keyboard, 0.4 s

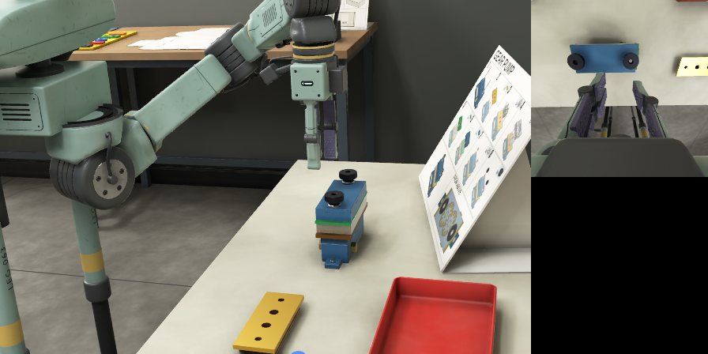R 57 373 1143, 0 100 -1, -32 -1 -95, 42. Base. Camera 1406, -2 34 94, 100 7 0

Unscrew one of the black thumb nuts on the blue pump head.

> d45 f6 w57
